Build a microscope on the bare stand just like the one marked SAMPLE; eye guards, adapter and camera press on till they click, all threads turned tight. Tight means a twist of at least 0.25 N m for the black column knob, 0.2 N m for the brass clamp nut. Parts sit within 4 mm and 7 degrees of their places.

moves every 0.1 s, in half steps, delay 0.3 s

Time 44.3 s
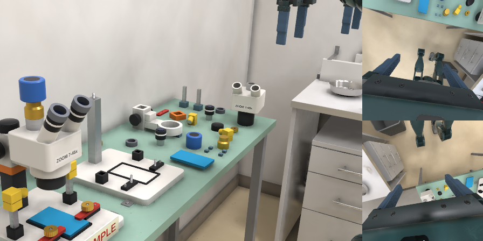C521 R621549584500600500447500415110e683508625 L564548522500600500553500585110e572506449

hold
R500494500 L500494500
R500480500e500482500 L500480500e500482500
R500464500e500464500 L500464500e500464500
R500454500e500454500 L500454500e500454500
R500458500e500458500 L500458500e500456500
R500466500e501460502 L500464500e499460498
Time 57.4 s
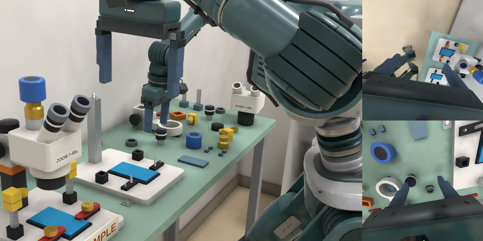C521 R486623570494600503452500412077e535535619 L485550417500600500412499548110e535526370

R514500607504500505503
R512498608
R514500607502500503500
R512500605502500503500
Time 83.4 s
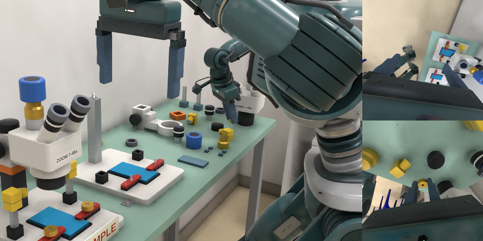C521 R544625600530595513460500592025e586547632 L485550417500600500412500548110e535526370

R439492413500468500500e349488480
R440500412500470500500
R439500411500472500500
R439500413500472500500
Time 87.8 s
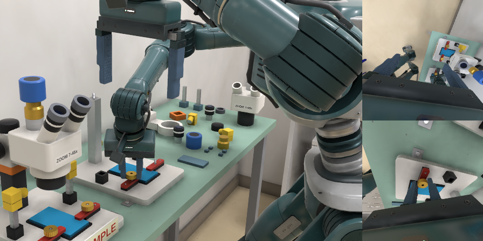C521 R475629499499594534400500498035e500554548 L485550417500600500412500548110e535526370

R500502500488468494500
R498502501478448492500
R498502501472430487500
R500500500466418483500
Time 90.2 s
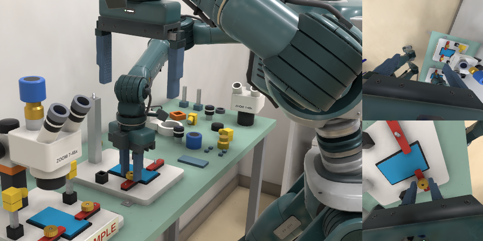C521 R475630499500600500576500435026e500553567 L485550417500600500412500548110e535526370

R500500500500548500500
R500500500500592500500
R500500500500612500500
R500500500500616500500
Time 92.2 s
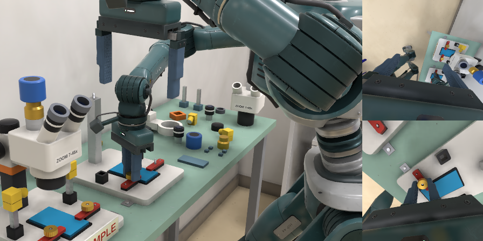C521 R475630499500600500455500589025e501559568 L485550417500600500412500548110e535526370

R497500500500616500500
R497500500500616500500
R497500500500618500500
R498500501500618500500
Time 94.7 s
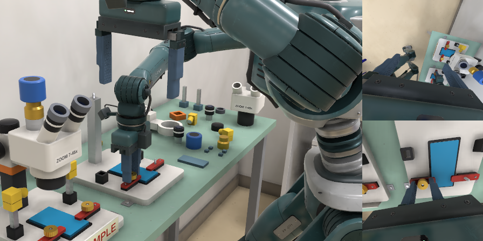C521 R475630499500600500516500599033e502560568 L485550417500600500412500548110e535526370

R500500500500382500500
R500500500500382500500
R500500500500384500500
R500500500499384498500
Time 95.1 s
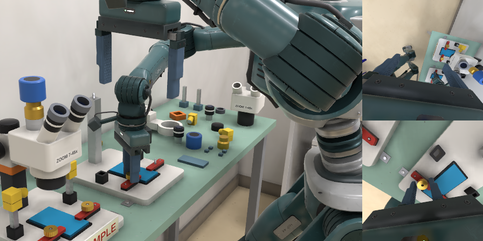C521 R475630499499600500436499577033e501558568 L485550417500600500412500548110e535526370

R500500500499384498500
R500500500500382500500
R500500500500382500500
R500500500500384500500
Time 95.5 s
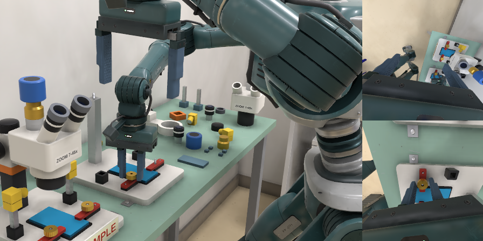C521 R475630499500600500400500502033e501557568 L485550417500600500412500548110e535526370

R500500500500382500500
R500500500500382500500
R500500500500382500500
R500500500500410500467
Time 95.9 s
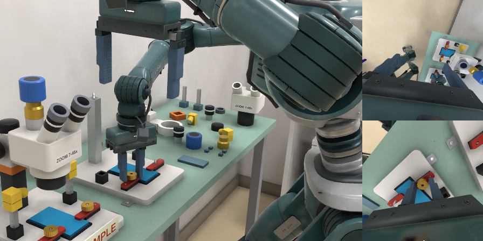C521 R475630499500600500433500426033e501555567 L485550417500600500412500548110e535526370

R500500500500454500500
hold
hold
R500500500500526500500
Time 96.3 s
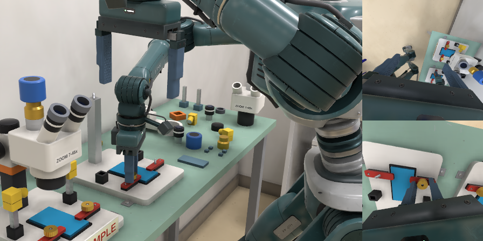C521 R475630499500600500499500400026e500555567 L485550417500600500412500548110e535526370

R500500500500572500500
R500500500500606500500
R500500500500618500500
R500500500500618500500
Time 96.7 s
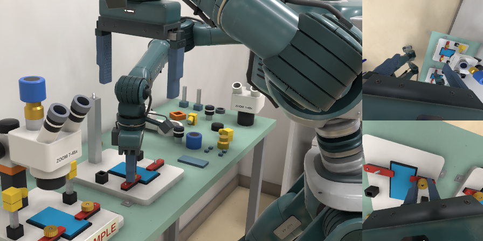C521 R475630499500600500487500401025e500555567 L485550417500600500412500548110e535526370

R500500500500616500500e500500500
R500500500500618500500
R500500500500618500500
R500500500500620500500
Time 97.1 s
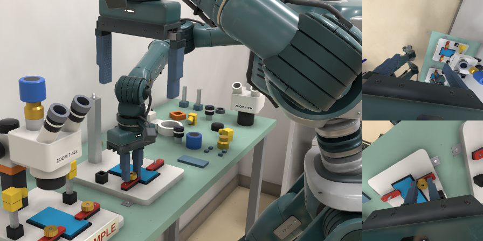C521 R475630499500600500417500444025e501556567 L485550417500600500412500548110e535526370

R500500500500620500500
R500500500500618500500
R500500500500618500500
R500500500500620500500
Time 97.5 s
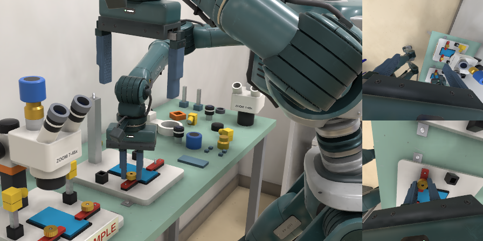C521 R475630499500600500404500526025e501557568 L485550417500600500412500548110e535526370

R500500500500620500500
R500498500500618500500
R500498500500618500500
R500498500500618500500
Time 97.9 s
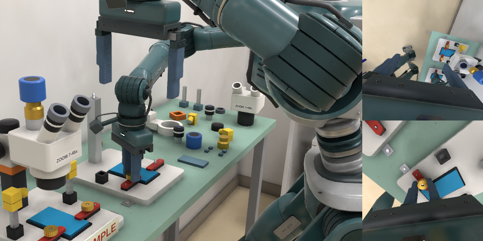C521 R475630499500600500457500591025e501560568 L485550417500600500412500548110e535526370

R500500500500620500500
R500498500500616500500
R498498501500618500500
R498498501500618500500
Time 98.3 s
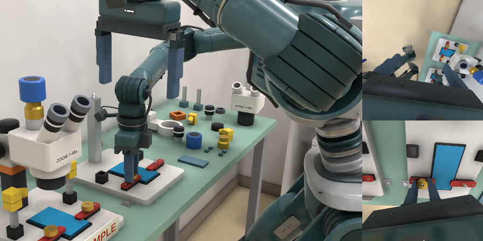C521 R475630499500600500541500591025e502562568 L485550417500600500412500548110e535526370

R498498501500618500500
R498498501500592500500
R500498500500546500500
R500498500500514500500
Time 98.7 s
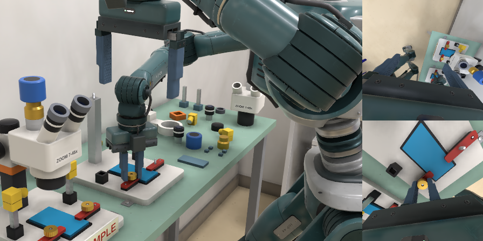C521 R475630499500600500596500528025e503566569 L485550417500600500412500548110e535526370

hold
hold
R498498501500500500510
R498498501500500500508
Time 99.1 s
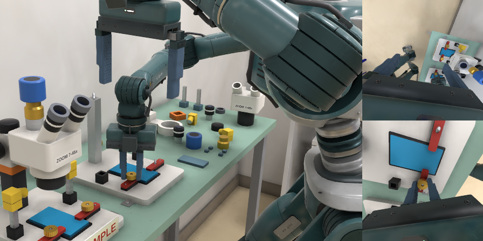C521 R475630499500600500600500497025e503566568 L485550417500600500412500548110e535526370

hold
hold
R502502499500474500500
R502502499500430500500
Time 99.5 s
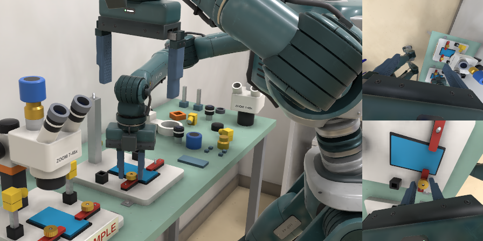C521 R475630499500600500600500497033e503566569 L485550417500600500412500548110e535526370

R502500499500396500500
R500500500500384500500e493478498
R500500500500382500500
R500500500500382500500
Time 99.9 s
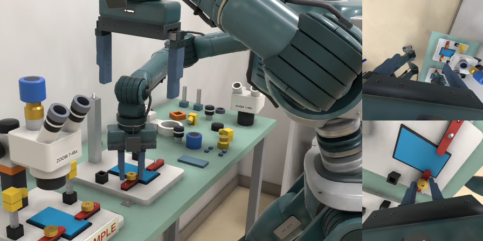C521 R475630499500600500592500539033e503565568 L485550417500600500412500548110e535526370

R502500499500382500500
R500500500500382500500
R500498500500382500500
R500498500500382500500
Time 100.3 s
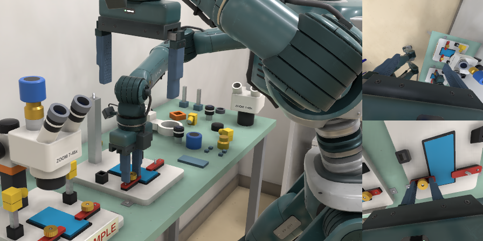C521 R475630499500600500531500595033e502561568 L485550417500600500412500548110e535526370

R500500500500382500500
R500502500500384500500
R500500500500382500500
R500500500500382500500
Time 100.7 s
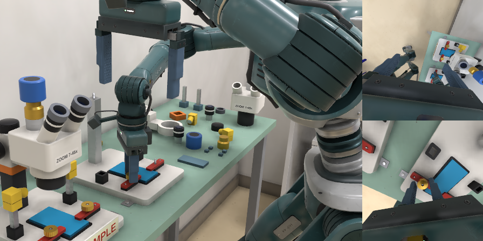C521 R475630499500600500448500585033e501559568 L485550417500600500412500548110e535526370

R500500500500384500500
R500500500500384500500
R500500500500382500500
R500500500500382500500
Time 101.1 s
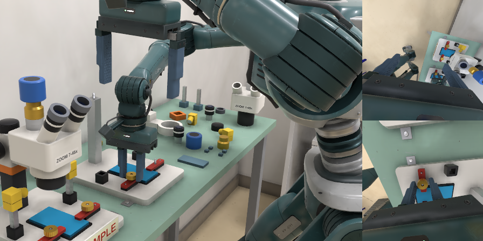C521 R475630499499600500401499517033e501557568 L485550417500600500412500548110e535526370

R500500500500382500500
R500500500502382499500
R500500500502382499500
R500500500500382500500
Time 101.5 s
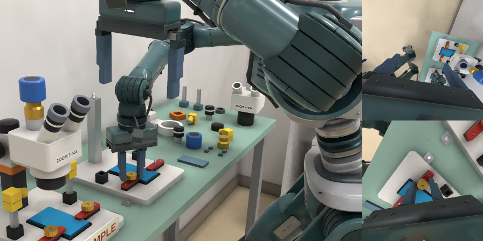C521 R475630499499600500423499437033e501556567 L485550417500600500412500548110e535526370

R500500500499408498467
R500500500500454500500
hold
R500500500500498500500
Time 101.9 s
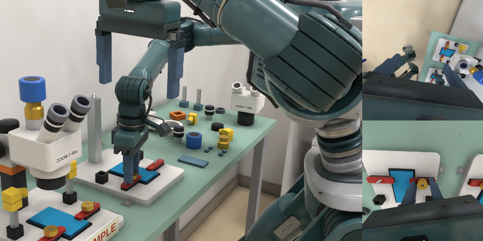C521 R475630499500600500491500400032e500555567 L485550417500600500412500548110e535526370

hold
hold
R500500500500526500500
R500500500500572500500
R500500500500604500500
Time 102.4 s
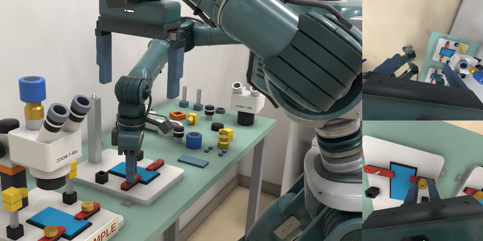C521 R475630499500600500497500400025e500555567 L485550417500600500412500548110e535526370

R500500500500616500500
R500500500500618500500
R500500500500616500500e500500500
R500500500500616500500
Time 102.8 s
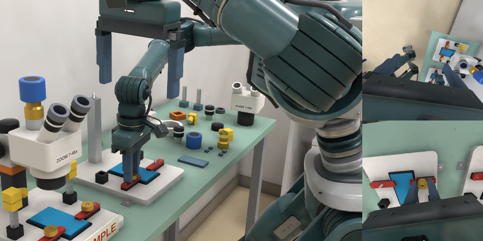C521 R475630499500600500446500416025e501556567 L485550417500600500412500548110e535526370

R500500500500618500500
R500500500500618500500
R500500500500618500500
R500500500500618500500
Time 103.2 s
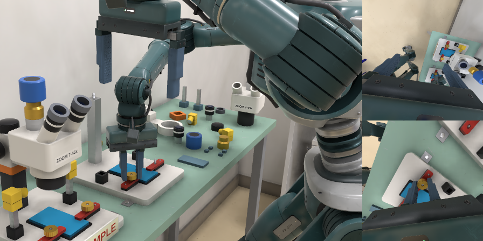C521 R475630499500600500401500486025e501556567 L485550417500600500412500548110e535526370

R500500500500616500500
R500500500500616500500
R500500500500618500500
R500500500500618500500
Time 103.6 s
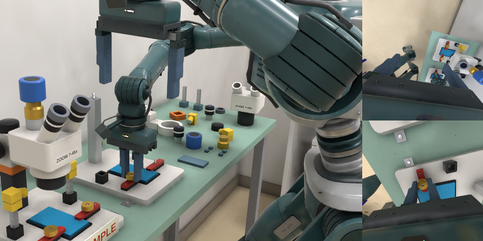C521 R475630499500600500424500565025e501558568 L485550417500600500412500548110e535526370

R500500500500618500500
R500500500500618500500
R500500500500616500500
R500500500500618500500
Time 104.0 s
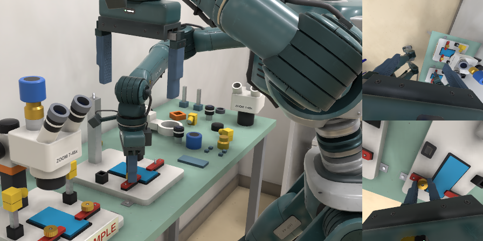C521 R475631499500600500500500600025e502561568 L485550417500600500412500548110e535526370

R500500500500616500500
R500500500500616500500
R500500500500618500500
R500500500500592500500
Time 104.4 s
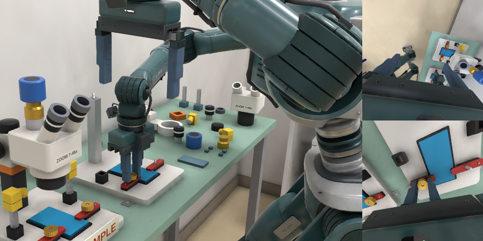C521 R475631499500600500575500566025e502564568 L485550417500600500412500548110e535526370

R500498500500546500500
hold
hold
hold
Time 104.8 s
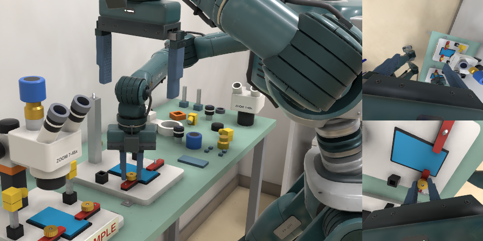C521 R475631499500600500600500500025e503566568 L485550417500600500412500548110e535526370

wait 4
R500496500500500500510
R500496500500500500508
hold
hold
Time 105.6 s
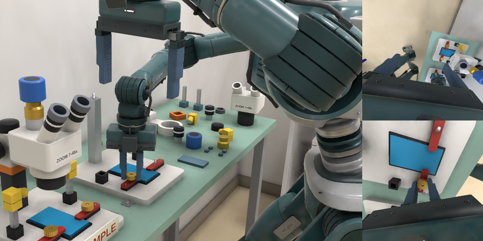C521 R475631499500600500600500498025e503566568 L485550417500600500412500548110e535526370

R500502500500474500500
R500502500500430500500
R500500500500396500500
R500500500500384500500
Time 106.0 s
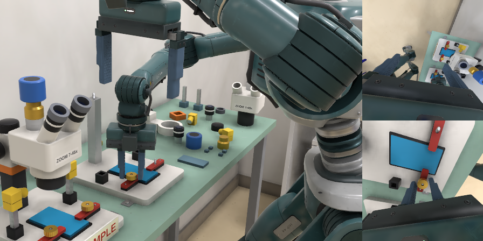C521 R475630499500600500600500504033e503566569 L485550417500600500412500548110e535526370

R500500500500384500500
R500500500500384500500
R500500500500382500500e495480497
R500500500500384500500
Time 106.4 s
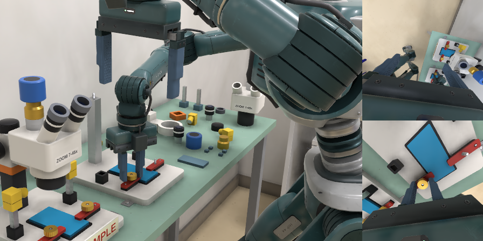C521 R475630499500600500567500574033e502563568 L485550417500600500412500548110e535526370

R500500500500382500500
R502500499500382500500
R501500502500382500500
R500500500500382500500
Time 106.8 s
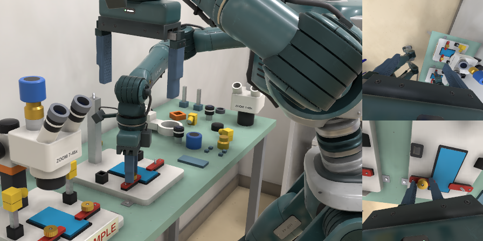C521 R475630499500600500487500599033e501560568 L485550417500600500412500548110e535526370

R500500500500384500500
R500500500500384500500
R500500500500382500500
R500500500500382500500
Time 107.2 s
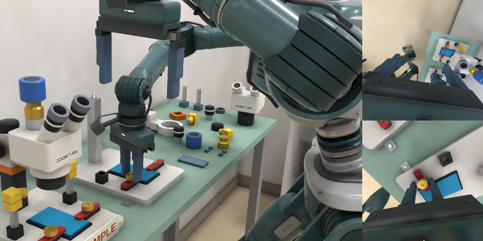C521 R475630499500600500417500556033e501558568 L485550417500600500412500548110e535526370

R500500500500382500500
R500500500500382500500
R500500500500384500500
R500500500500382500500
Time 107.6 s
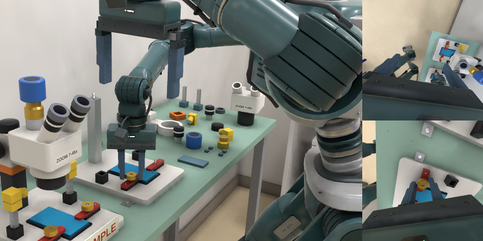C521 R475630499499600500404500473033e501556567 L485550417500600500412500548110e535526370

R500500500500382500500
R500500500502382499500
R500500500502406499467
R500500500500454500500
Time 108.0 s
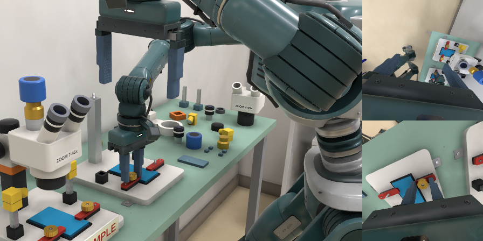C521 R475630499499600500456500410033e500555567 L485550417500600500412500548110e535526370

hold
hold
R500500500500526500500
R500500500500572500500
